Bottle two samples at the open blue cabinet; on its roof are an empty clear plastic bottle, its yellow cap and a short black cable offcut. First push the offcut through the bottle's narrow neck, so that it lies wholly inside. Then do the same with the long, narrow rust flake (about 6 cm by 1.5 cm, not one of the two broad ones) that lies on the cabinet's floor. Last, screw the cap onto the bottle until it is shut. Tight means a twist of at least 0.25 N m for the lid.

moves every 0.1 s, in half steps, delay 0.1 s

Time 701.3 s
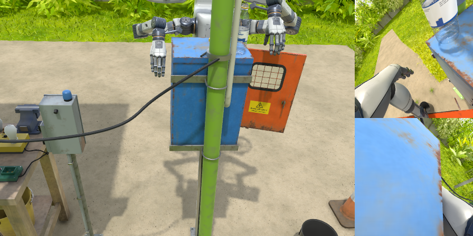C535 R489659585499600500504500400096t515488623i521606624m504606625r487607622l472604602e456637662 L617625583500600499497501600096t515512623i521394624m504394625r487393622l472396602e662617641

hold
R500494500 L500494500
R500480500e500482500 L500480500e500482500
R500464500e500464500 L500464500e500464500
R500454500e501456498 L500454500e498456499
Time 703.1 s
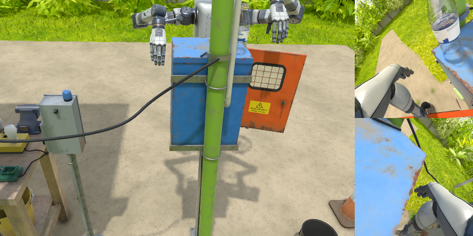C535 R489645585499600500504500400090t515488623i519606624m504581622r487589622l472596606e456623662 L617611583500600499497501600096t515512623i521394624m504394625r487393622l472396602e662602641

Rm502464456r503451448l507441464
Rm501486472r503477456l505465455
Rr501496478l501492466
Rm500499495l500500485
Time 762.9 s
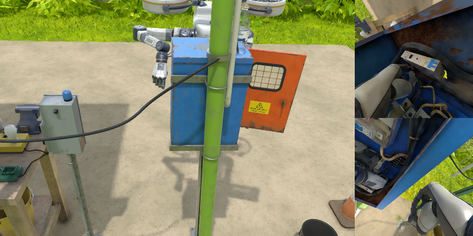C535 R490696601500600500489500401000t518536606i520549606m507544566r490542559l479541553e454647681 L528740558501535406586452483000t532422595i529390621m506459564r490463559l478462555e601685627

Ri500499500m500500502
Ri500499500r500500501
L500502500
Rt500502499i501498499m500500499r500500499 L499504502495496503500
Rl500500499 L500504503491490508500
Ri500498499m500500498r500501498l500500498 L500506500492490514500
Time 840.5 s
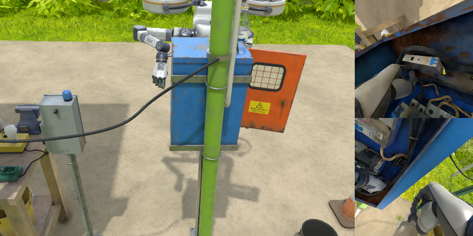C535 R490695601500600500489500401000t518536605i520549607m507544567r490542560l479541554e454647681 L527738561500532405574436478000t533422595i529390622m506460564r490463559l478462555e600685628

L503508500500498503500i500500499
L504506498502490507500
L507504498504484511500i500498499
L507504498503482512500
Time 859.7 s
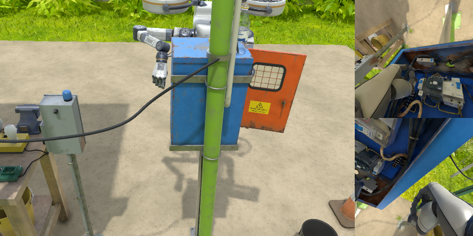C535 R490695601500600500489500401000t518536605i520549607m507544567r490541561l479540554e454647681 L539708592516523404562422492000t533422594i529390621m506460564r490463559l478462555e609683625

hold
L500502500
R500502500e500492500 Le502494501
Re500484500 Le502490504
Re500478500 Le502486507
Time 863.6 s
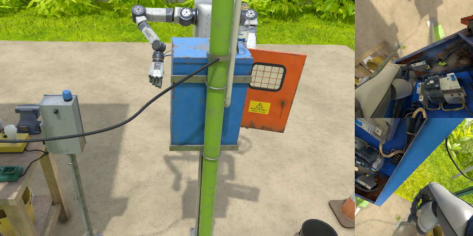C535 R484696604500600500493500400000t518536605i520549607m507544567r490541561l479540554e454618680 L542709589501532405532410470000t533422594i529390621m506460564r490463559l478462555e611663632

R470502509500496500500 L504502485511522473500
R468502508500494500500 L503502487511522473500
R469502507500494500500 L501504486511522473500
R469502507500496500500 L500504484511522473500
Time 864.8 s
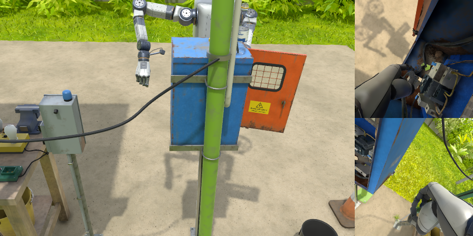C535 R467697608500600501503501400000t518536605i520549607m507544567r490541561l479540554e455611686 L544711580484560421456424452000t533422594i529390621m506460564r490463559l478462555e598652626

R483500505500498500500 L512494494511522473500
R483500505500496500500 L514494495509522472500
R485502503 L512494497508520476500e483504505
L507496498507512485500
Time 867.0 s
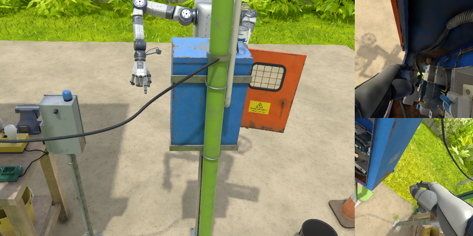C535 R463697609500600501505501400000t537582593i529613620m505540575r490536573l477539575e455609686 L547710579485570430433441456000t533422594i529390621m506460564r490463559l478462555e594650626

Rt499498500i500498501m500500493l499500488
Rt500497501m500501495r500500498
R504500498498502496500l500500498
R517502495498508486500t501498501
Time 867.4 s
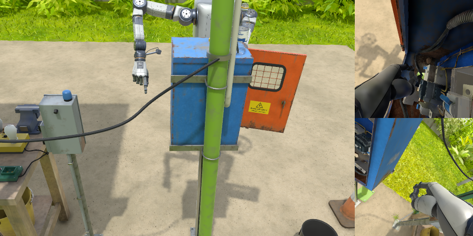C535 R463697609501600500504500400000t533579594i529610621m505540564r490537559l477537555e455609686 L547710579485570430433441456000t533422594i529390621m506460564r490463559l478462555e594650626

R532504492498516473500t499499501
R548504487500526462500
R560504481499536449500t499500500
R567502476499546436500
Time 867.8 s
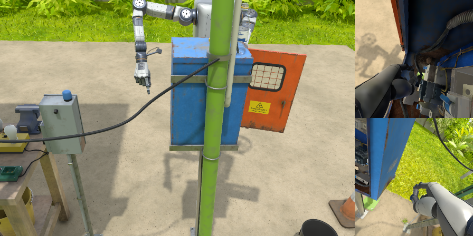C535 R474698606529596496485500401000t532578595i529610622m505540564r490537559l478537554e454612684 L547710579485570430433441456000t533422594i529390621m506460564r490463559l478462555e594650626

R567498473504554427500
R563494468507562419500e498518476 Le501500498
R553494465509572413500e498522476
R537500466515578410500e499526479
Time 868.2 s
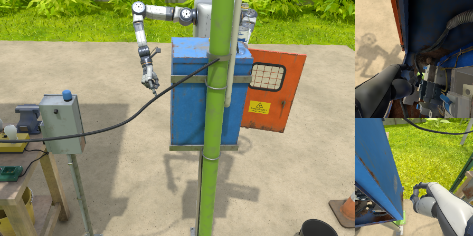C535 R488696599568570478452520415000t533578594i529610622m505540564r490537559l478537554e454617680 L547710579484570430433441456000t533422594i529390621m506460564r490463559l478462555e594650627

R519508469517584410500
R498520476522590410500
R483532486524592414500
R472544501526592418500
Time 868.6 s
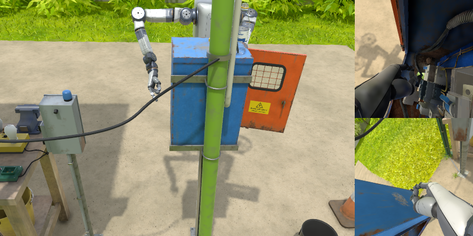C535 R490697592572525435439568460000t533578594i529610622m505540564r490537559l478537554e454624676 L547710579485570430433441456000t533422594i529390621m506460564r490463559l478462555e594650627

R465556513527590427500
R463564527526586437500e504532495
R466564540525580446500e504532498
R471562546523572454500e504526498
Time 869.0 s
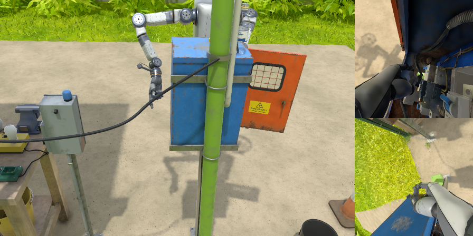C535 R481710595524514404473596507000t533578594i529610622m505540564r490537559l478537554e454631674 L547710579484570430432441456000t533422594i529390621m506460564r490463559l478462555e594650626

R477552546519560466500e504524501
R484544540517548475500
R490532533514534483500
R495518519507520491500
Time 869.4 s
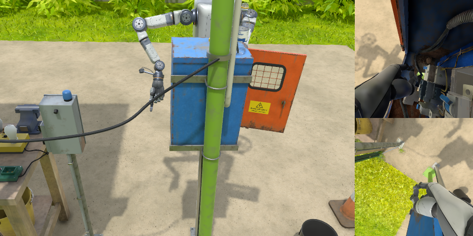C535 R475720604487525404503597525000t533578594i529610622m505540564r490537559l478537554e455634674 L547710579485570430433441456000t533422594i529390621m506460564r490463559l478462555e594650626

R498508509504508495500
hold
hold
hold
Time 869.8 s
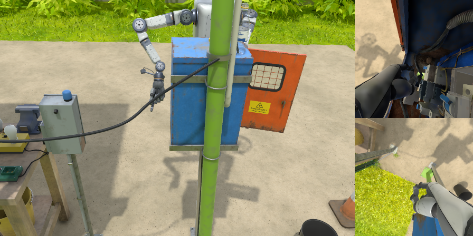C535 R474722606482528406508596527000t533578594i529610622m505540564r490537559l478537554e455635674 L547710579485570430433441456000t533422594i529390621m506460564r490463559l478462555e594650626

R528496504
R558492507
R578490510
R585490511
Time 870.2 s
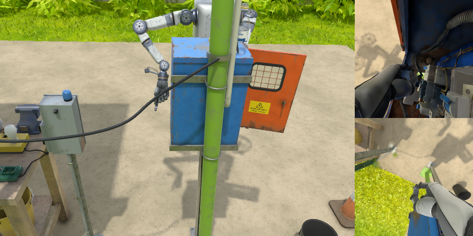C535 R485721607482528406507596527000t533578594i529610622m505540564r490537559l478537554e456639674 L547710579485570430433441456000t533422594i529390621m506460564r490463559l478462555e594650626

R589492509
R589494506
R590496502499502502500
R592498496
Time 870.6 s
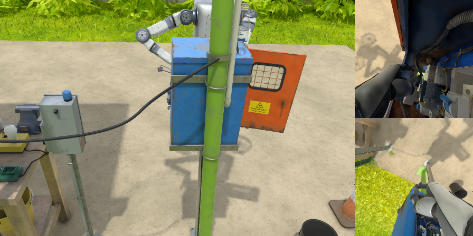C535 R507720609481528406507596527000t533578594i529610622m505540564r490537559l478537554e462653671 L547710579485570430433441456000t533422594i529390621m506460564r490463559l478462555e594650626

R589500486
R578504475
R557510463
R533514455
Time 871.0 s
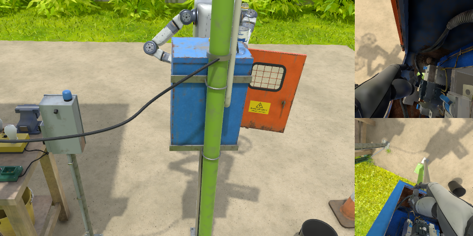C535 R522721602481527406506596527000t533578594i529610622m505540564r490537559l478537554e474667664 L547710579485570430433441456000t533422594i529390621m506460564r490463559l478462555e594650626

R512516456
R501516463
R496514469
R496510476
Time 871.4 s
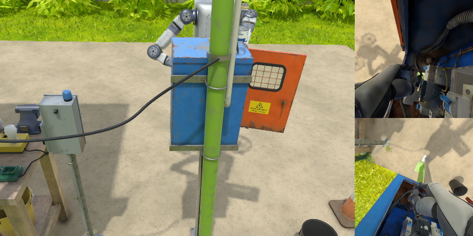C535 R522724594481527406507596526000t533578594i529610622m505540564r490537559l478537554e478669660 L547710579485570430433441456000t533422594i529390621m506460564r490463559l478462555e594650626

R498506486
hold
hold
hold
R493506492
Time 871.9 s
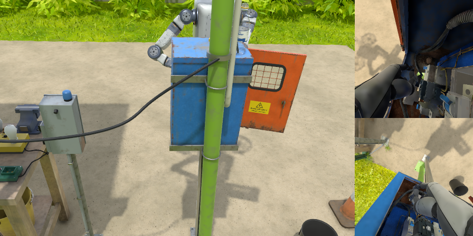C535 R523725593481527406507596527000t533578594i529610622m505540564r490537559l478537554e478669660 L547710579485570430433441456000t533422594i529390621m506460564r490463559l478462555e594650626

R488514483
R486520476
R484522472
R483522469501498498500
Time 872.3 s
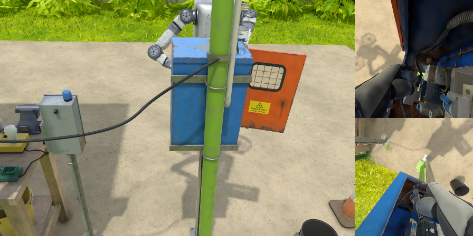C535 R519729588481527406507596526000t533578594i529610622m505540564r490537559l478537554e479669658 L547710579485570430433441456000t533422594i529390621m506460564r490463559l478462555e594650626

R482520471502498497500
R481520472501500498500
R480520477499502502500
R488518483492500501500
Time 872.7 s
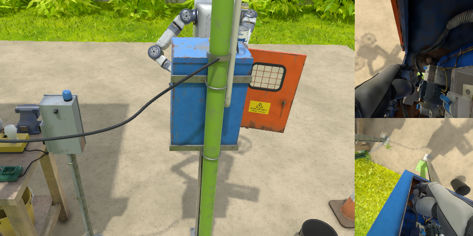C535 R515733582481528406507596527000t533578594i529610622m505540564r490537559l478537554e479669657 L547710579485570430433441456000t533422594i529390621m506460564r490463559l478462555e594650626

R494514488484496498500
R496510492481496495500
R495510493479498494500
R497512495482500491500
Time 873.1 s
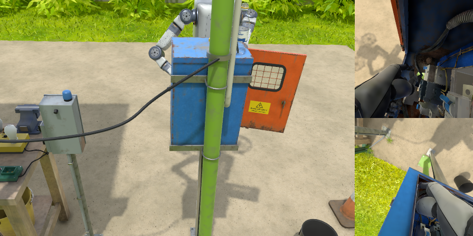C535 R514736580484515402510599513000t533578594i529610622m505540564r490537559l478537554e480671660 L547710579485570430433441456000t533422594i529390621m506460564r490463559l478462555e594650626

R496510492483502489500
R497508488489506491500
R500506484498508493500
R500502484501510496500
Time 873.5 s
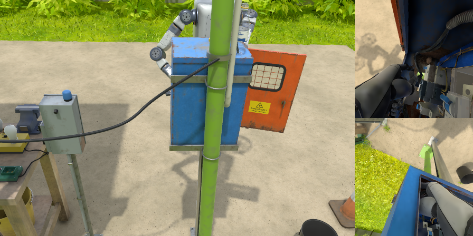C535 R514737577482508402516599505000t533578594i529610622m505540564r490537559l478537554e483673661 L547710579485570430433441456000t533422594i529390621m506460564r490463559l478462555e594650626

R500502487501508498500
hold
hold
hold
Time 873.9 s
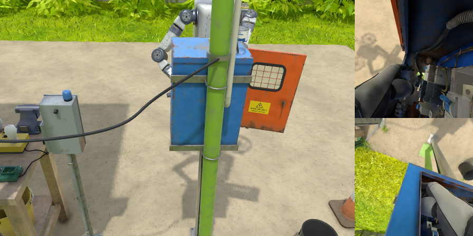C535 R513737575478508403517598505000t533578594i529610622m505540564r490537559l478537554e484674660 L547710579485570430433441456000t533422594i529390621m506460564r490463559l478462555e594650626

R498502499500500497500
R498504496499498494500
R498504496
R497506498500498497500
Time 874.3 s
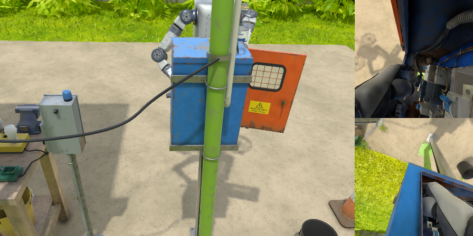C535 R513738575479509403520598504000t533578594i529609622m505540564r490537559l478537554e484674660 L547710579485570430433441456000t533422594i529390621m506460564r490463559l478462555e594650626

R497506498
R498508499i500502499
hold
hold
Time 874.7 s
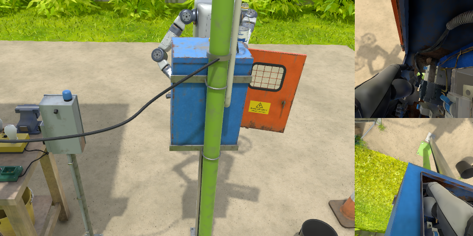C535 R513738575480509403521598505000t533578594i529607622m506540563r490537559l478537554e484674660 L547710580485570430433441456000t533422594i529390621m506460564r490463559l478462555e594650626

Ri500505498m500501501
hold
R496504499i500506498m500501502
R496500499497500500500i500506497m500501502
R496496502i500507497
R496494502496498499500
R497492500494498501500
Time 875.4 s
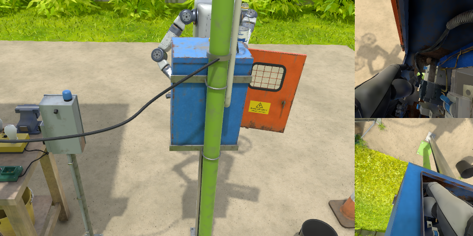C535 R513738575480508402521598504000t533578594i529611621m506541565r490537559l478537554e483674661 L547710579485570430433441456000t533422594i529390621m506460564r490463559l478462555e594650626

R497494498493496499500
R499498494491496498500i500499501
R499502492491496498500i500497502m500500499
R499502492491498498500i500496502
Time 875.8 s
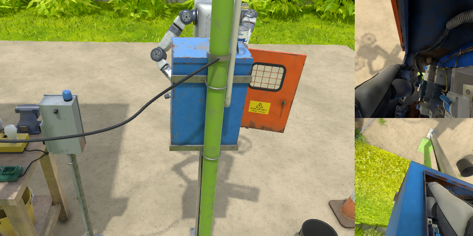C535 R513737574483503402522598499000t533578594i529613620m506541565r490537559l478537554e483674662 L547710579485570430433441456000t533422594i529390621m506460564r490463559l478462555e594650626

R496502492490498497500
R496502492491500495500m500499500
R497504495492500497500
R497504495494500498500
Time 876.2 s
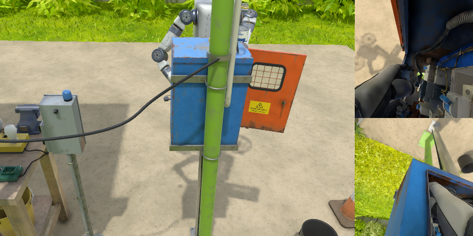C535 R513737572484496401525596491000t533578594i529610621m506540564r490537559l478537554e485676664 L547710579485570430433441456000t533422594i529390621m506460564r490463559l478462555e594650626

R497504495498502496500
R495506496502504497500
R495506496504504498500m499501501
R497506495503504500500
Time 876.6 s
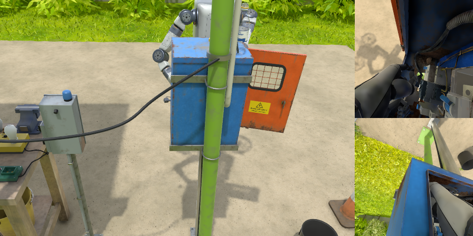C535 R513737572481497402528596492000t533578594i528609622m506539563r490537559l478537554e486676663 L547710580485570430433441456000t533422594i529390621m506460564r490463559l478462555e594650626

R497506498504502501500
R497504500506502502500m500501501
R498502503506504505500i501503499
R498502506508504506500i501504498
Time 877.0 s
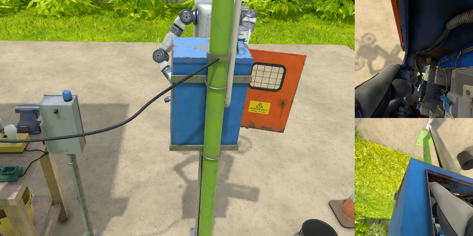C535 R513738571479500402527596495000t533578594i528608622m505540564r490537559l478537554e486676662 L547710579485570430433441456000t533422594i529390621m506460564r490463559l478462555e594650626

R498502506509502505500
R499502507508502503500i501504498
R499502507508502503500i501504498
R499502507509502505500
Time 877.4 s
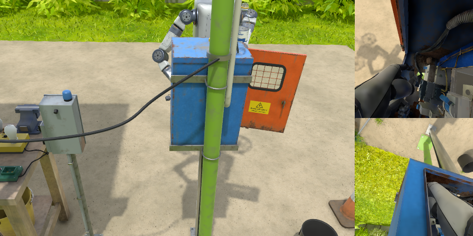C535 R512738572477504403524597498000t533578594i528609622m505541564r490537559l478537554e485675660 L547710579485570430433441456000t533422594i529390621m506460564r490463559l478462555e594650626

hold
hold
Ri501502500
hold
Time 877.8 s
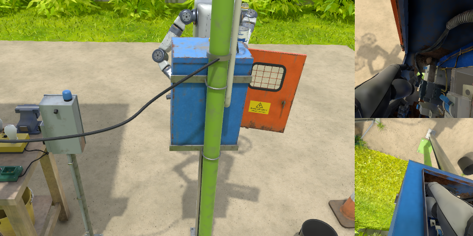C535 R512738573476507403523597501000t533578594i529610621m505541564r490537559l478537554e485675660 L547710579485570430433441456000t533422594i529390621m506460564r490463559l478462555e594650626

Rm501500500
R501500506503500502500i501502499
R503498510505498507500
R503496510505498507500
